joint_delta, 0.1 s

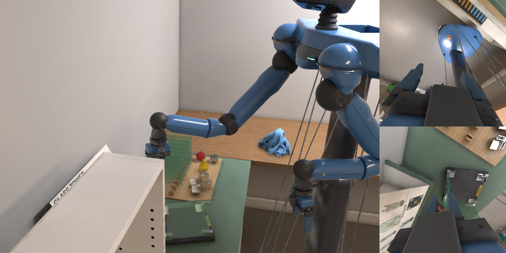R joints -13 39 68 2 -103 85, 651 -80 252, 6 4 -100, -95 -30 -7, 27. L joints 1 -50 143 0 -100 -1, 119 217 177, -12 0 -99, 0 -100 0, 94. Torso joints 845. Base. Camera 708 1297 1060, -13 -91 -40, -99 13 2

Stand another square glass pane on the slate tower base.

R545434621493503372500 L505499500500501495500 B500500500
